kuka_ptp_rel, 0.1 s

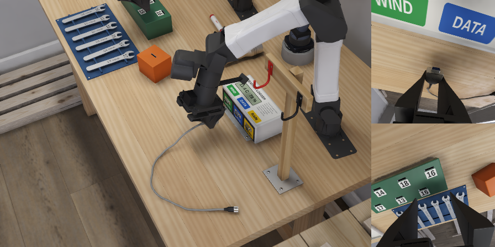R joints 0 21 79 76 88 1, 397 -292 121, 6 4 -100, 1 100 4, 75. L joints 19 6 115 44 96 28, 358 197 46, 29 2 -96, -17 98 -3, 31. Camera 636 1069 1068, -16 -65 -75, -95 31 -7

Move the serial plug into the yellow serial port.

L: PTP_REL {A1 -0.02, A2 -0.45, A3 1.68, A4 0.00, A5 -0.17, A6 -0.24}
L: GRIP(20.9)
